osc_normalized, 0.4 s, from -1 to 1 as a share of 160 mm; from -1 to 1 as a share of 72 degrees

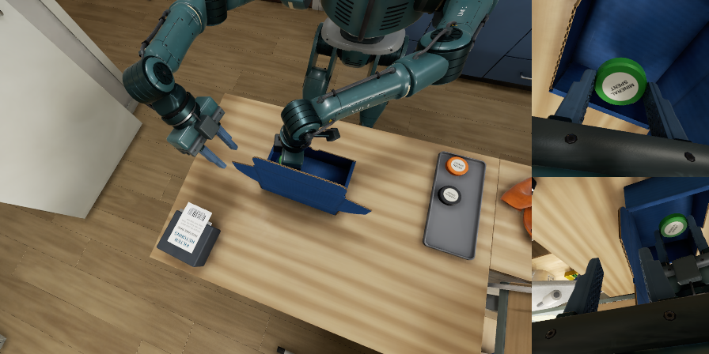R 629 -211 1084, 12 46 -88, -99 15 -6, 40. L 554 -92 956, 2 -13 -99, 98 21 0, 52. Base. Camera 795 -3 1583, -27 -20 -94, -32 94 -11

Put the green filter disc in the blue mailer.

[0.000, 0.000, 0.000, 0.000, 0.000, 0.000, 0.28, 0.011, 0.005, -0.238, 0.000, 0.000, 0.000, 0.12, 0.000, 0.000, 0.000]
